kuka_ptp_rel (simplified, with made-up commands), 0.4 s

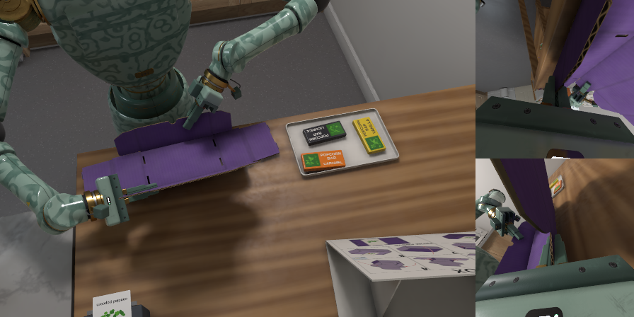R joints 70 38 -63 73 -62 73 -78, 590 -94 56, -3 96 -27, 88 -10 -46, 3. L joints 88 54 -93 132 -130 42 -29, 441 50 55, 24 -72 -65, 91 -6 41, 3. Torso joints 194. Base. Camera 1046 -54 876, -47 19 -86, 40 92 -2

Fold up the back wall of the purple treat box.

R: PTP_REL {A1 -0.01, A2 -4.36, A3 0.41, A4 -7.43, A5 -0.25, A6 6.27, A7 -14.83}
R: GRIP(0.0)
L: PTP_REL {A1 -0.24, A2 -3.33, A3 0.73, A4 1.47, A5 -10.15, A6 9.25, A7 9.04}
L: GRIP(37.3)
